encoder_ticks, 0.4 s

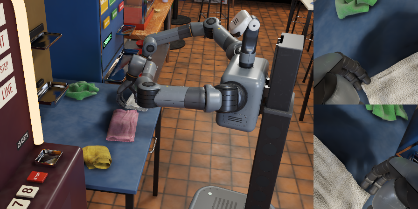R joints 94 69 -104 79 -73 56 -168, 610 -228 795, -33 -7 -94, 92 21 -34, 46, tips 17 15 124, 26 78 125, 6 78 124, -15 78 121. L joints 83 39 -77 97 71 -84 89, 586 -6 797, -32 -7 -94, -92 -23 33, 46, tips 17 -16 123, 26 -78 125, 6 -78 125, -15 -78 121. Torso joints 472. Base. Camera -99 1521 1705, 29 -83 -48, -94 -35 3
3120,2828,870,2949,1215,2687,141,46,17,15,124,26,78,125,6,78,124,-15,78,121,2989,2495,1174,3152,2859,1088,3063,46,17,-16,123,26,-78,125,6,-78,125,-15,-78,121,472,0,0,2048

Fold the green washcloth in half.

3121,2825,872,2942,1218,2690,138,47,17,16,124,27,78,125,6,79,124,-15,78,121,2991,2494,1176,3147,2861,1086,3060,46,17,-16,124,26,-79,125,6,-78,125,-15,-79,121,472,0,0,2048
